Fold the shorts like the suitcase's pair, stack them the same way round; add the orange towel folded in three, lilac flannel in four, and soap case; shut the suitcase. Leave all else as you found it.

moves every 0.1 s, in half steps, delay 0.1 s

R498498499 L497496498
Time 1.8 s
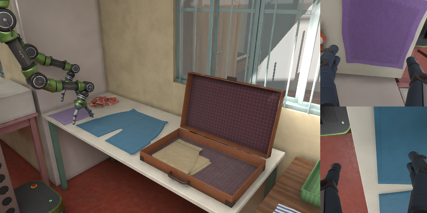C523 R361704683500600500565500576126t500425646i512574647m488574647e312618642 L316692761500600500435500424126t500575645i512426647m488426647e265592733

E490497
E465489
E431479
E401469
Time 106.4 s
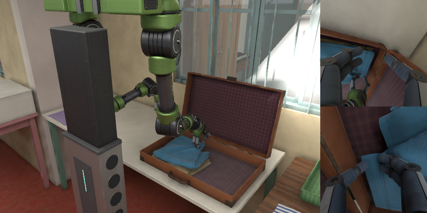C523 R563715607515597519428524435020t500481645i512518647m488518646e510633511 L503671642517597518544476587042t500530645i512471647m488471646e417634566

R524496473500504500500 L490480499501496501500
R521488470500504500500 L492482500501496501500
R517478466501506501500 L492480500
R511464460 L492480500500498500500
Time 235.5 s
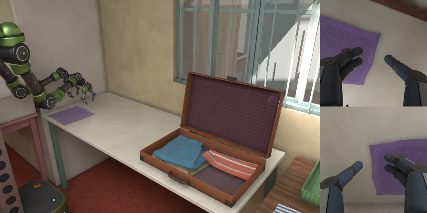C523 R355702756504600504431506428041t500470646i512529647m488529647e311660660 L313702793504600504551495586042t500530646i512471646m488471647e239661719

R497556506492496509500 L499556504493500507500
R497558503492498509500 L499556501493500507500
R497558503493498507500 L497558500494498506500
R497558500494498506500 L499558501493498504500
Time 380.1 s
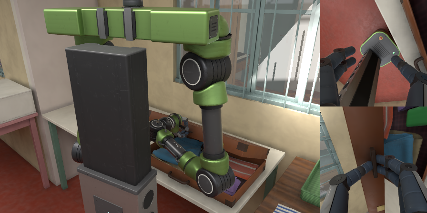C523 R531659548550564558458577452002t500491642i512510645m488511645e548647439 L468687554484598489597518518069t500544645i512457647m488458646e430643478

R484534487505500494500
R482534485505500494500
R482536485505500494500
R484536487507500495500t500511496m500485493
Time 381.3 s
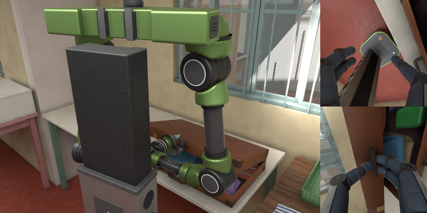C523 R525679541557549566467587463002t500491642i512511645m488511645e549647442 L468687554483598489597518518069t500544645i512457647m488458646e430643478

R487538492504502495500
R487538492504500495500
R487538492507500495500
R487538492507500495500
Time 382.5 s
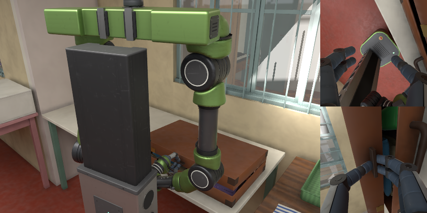C523 R521700537562536570476593473002t500491642i512511645m488511645e539649451 L468687554483598489597518518069t500544645i512457647m488458646e430643478

R494512499502500499500
R494504499
hold
hold
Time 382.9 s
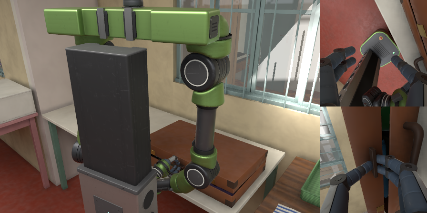C523 R521702537563534570478594475002t500491642i512511645m488511645e538649452 L468687555483598489597518518069t500544645i512457647m488458646e430643478

hold
R494500502
R492502503
R490504502500500500500
R489504505
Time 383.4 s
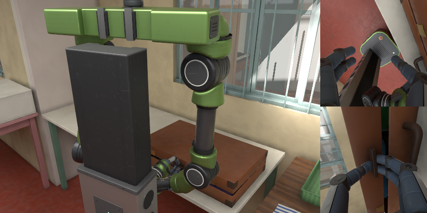C523 R521703537563534570478594475002t500491642i512511645m488511645e537649453 L468687554483598489597518518069t500544645i512457647m488458646e430643478

R489504505
R499498498500500500500
hold
hold
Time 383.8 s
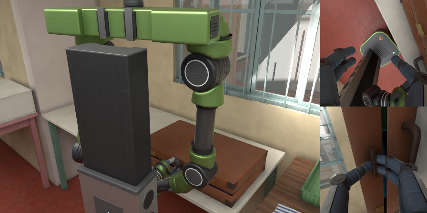C523 R521703537563533570478594475002t500492642i512511645m488511645e537649453 L468687554483598489597518518069t500544645i512457647m488458646e430643478

hold
hold
hold
Rt500509497i500481490m500483491
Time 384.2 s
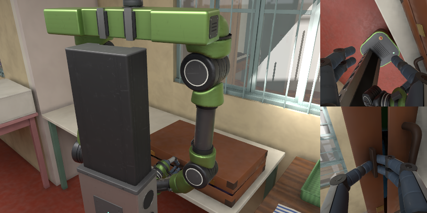C523 R521703537563533570478594475002t500492642i512511645m488511645e537649453 L468687554483598489597518518069t500544645i512457647m488458646e430643478

R499502498
R499504498500500500500
R500506500502500499500
R500506500
R500506500
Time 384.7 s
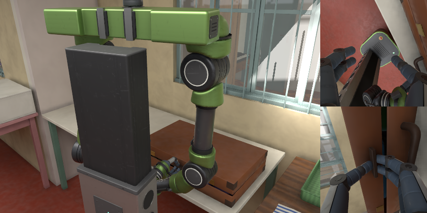C523 R521704537563532571479595476002t500491642i512511645m488511645e536649453 L468687554484598489597518518069t500544645i512457647m488458646e430643478

R500506500
R500506500502500499500
R500508500
R500508500
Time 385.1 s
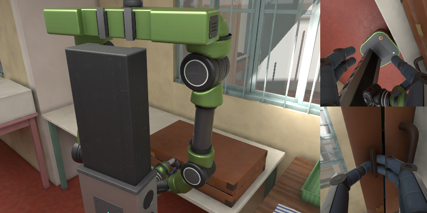C523 R521705537563531571479595477002t500491642i512511645m488511645e535649454 L468687554484598489597518518069t500544645i512457647m488458646e430643478

R500506500
R501506502500500500500
R501506502
R501508502
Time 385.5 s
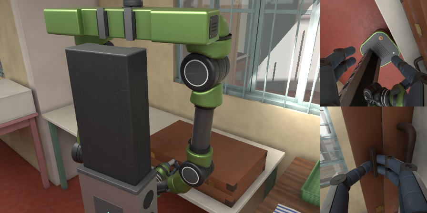C523 R521706536563530571480595477002t500491643i512510645m488511645e533649455 L468687554484598489597518518069t500544645i512457647m488458646e430643478

R501510502500500500500
R501510502
R501512502500500500500
R502514503500500500500
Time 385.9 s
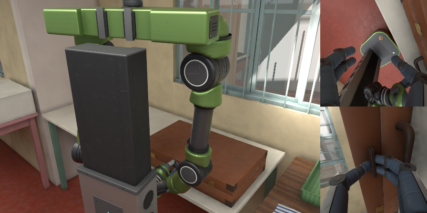C523 R520707536564529571480596478002t500489643i512508645m488509645e532648456 L468687554484598489597518518069t500544645i512457647m488458646e430643478

R501500502t500513496i500485491m500487493
hold
hold
hold
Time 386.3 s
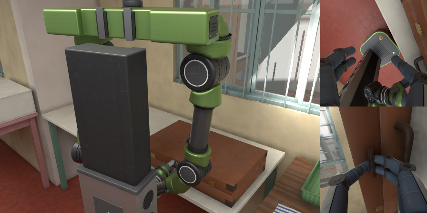C523 R520707536564529571481596479003t500489644i512509645m488509644e532649456 L468687554484598489597518518069t500544645i512457647m488458646e430643478

hold
hold
R500500500500500500500
hold
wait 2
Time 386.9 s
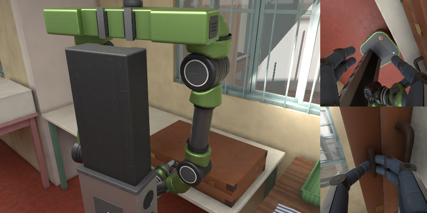C523 R520707536564528572481596479003t500489644i512509645m488509644e532649456 L468687554484598489597518518069t500544645i512457647m488458646e430643478

hold
R500500500500500500500
Rt500513494
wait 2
Rt500508497i500489495m500491496
R501500502498500501500t500502500i500497499m500498499
R502502503t500499500i500501500m500501500
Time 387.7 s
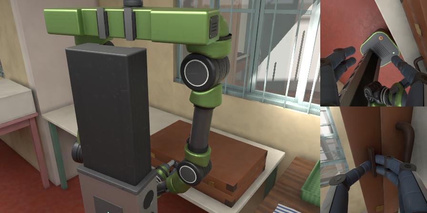C523 R520707536564528572481596479003t500489643i512509645m488510645e532649456 L468687554484598489597518518069t500544645i512457647m488458646e430643478

Rt500497500i500502500m500502500
R502502503498500501500m500502500
Ri500501500
Rt500498500i500503500m500503500
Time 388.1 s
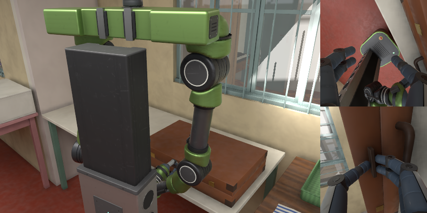C523 R520707537564529571480596478009t500486644i512511645m488512645e532649456 L468687554484598489597518518069t500544645i512457647m488458646e430643478

Rt500498500
R500500497
Rt500498500
Rt500495501i500504501m500503501
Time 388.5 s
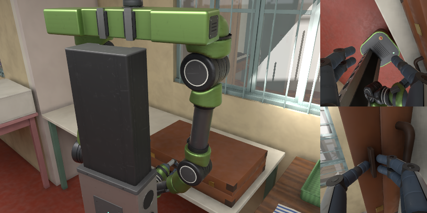C523 R520707537564529571480596478013t500484644i512514645m488514645e532649456 L468687554484598489597518518069t500544645i512457647m488458646e430643478

Rt500495501i500505501m500505501
R499498498t500494502i500505501m500505501
Rt500493502i500504501m500504501
Rt500491503i500504501m500504501
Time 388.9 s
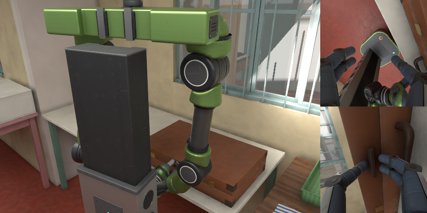C523 R520707536564529571480596478021t500481644i512519646m488519646e532649456 L468687554484598489597518518069t500544645i512457647m488458646e430643478

R502500499t500491502
R500500497t500490502i500504500m500503500
R499498496t500490502
R497498495t500489501i500503500m500503500
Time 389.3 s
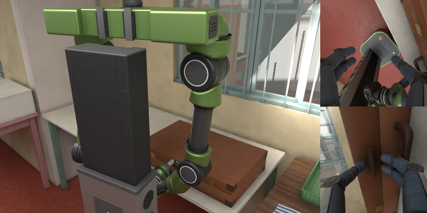C523 R520707536564529571480596478030t500475646i512523647m488523646e532649456 L468687554484598489597518518069t500544645i512457647m488458646e430643478

R495498493t500491501
R494498492t500492500i500502500m500503500
R492498489t500497500m500502500
R490498485t500503500i500502500m500502500
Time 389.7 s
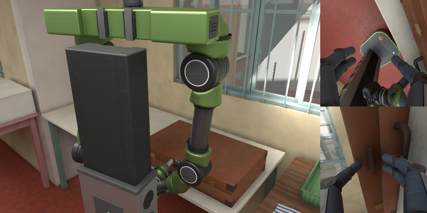C523 R518707534564529571480596478042t500466646i512525647m488526647e532649456 L468687555484598489597518518069t500544645i512457647m488458646e430643478

R486496483t500505499
R486496483i500502500m500502500
R486496483
R489498484
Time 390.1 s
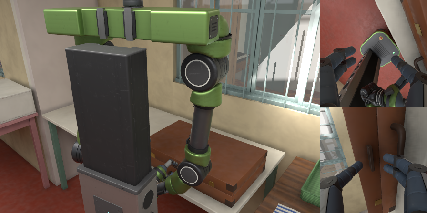C523 R516706531564529571480596478040t500471645i512527647m488528647e532649456 L468687554484598489597518518069t500544645i512457647m488458646e430643478

R492498489
hold
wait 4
R501502502
hold
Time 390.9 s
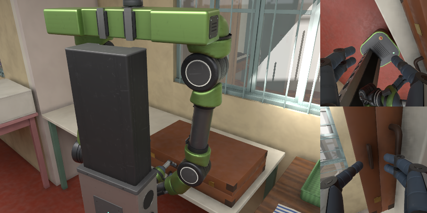C523 R515706530564529571480596478040t500471645i512528647m488528647e532649456 L468687554484598489597518518069t500544645i512457647m488458646e430643478

hold
hold
B498500500
B489502500
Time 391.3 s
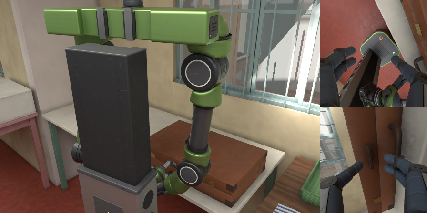C523 R515706531564529571480596478040t500471645i512528647m488528647e531649456 L468687554483598489597518518069t500544645i512457647m488458646e430643478

B474505500
B459508500
B450510500
B449510500
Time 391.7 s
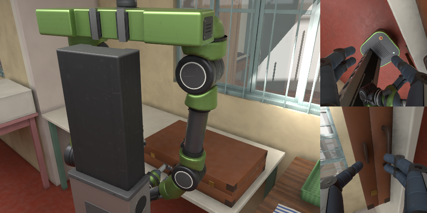C523 R503706516564529571480596478040t500471645i512528647m488528647e521649444 L456687540483598489597518518069t500544645i512457647m488458646e420643465

B456508500
B469506500
B486503500
hold
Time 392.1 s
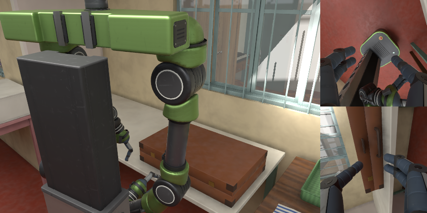C523 R494706507564529571481596479040t500471645i512528647m488528647e511649433 L447686530484598490597518518069t500544645i512457647m488458646e410643455

hold
hold
hold
hold
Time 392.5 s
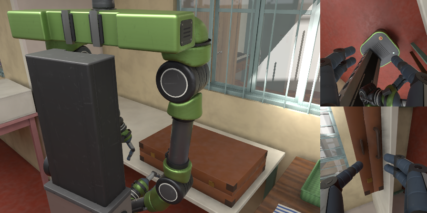C523 R496707509564530571480596478040t500471645i512528647m488528647e512649433 L449687532483598489597518518069t500544645i512457647m488458646e411643456

hold
hold
hold
hold
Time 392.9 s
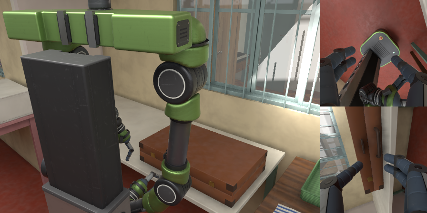C523 R496706508564529571480596478040t500471645i512528647m488528647e512649433 L449687532484598489597518518069t500544645i512457647m488458646e411643455

hold
hold
hold
hold
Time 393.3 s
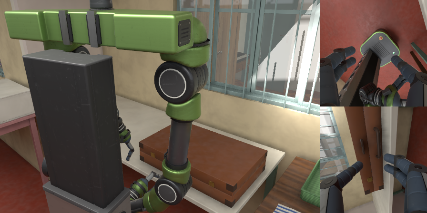C523 R496706508564529571480596478040t500471645i512528647m488528647e512649433 L449687532484598489597518518069t500544645i512457647m488458646e411643455

hold
hold
hold
hold
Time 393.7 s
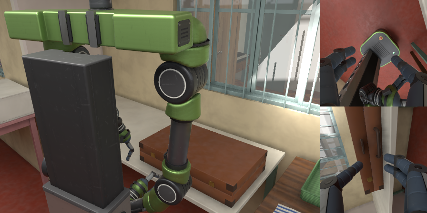C523 R496706508564529571480596478040t500471645i512528647m488528647e512649433 L449687532484598489597518518069t500544645i512457647m488458646e411643455

hold
hold
hold
hold
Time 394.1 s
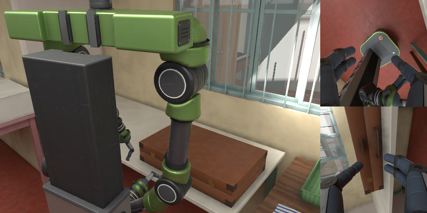C523 R496706508564529571480596478040t500471645i512528647m488528647e512649433 L449687532484598489597518518069t500544645i512457647m488458646e411643455

hold
hold
hold
hold
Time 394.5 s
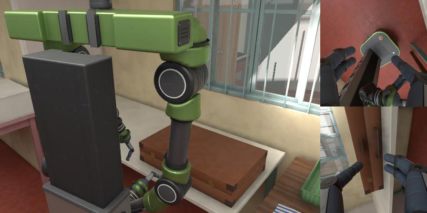C523 R496706508564529571480596478040t500471645i512528647m488528647e512649433 L449687532484598489597518518069t500544645i512457647m488458646e411643455

done
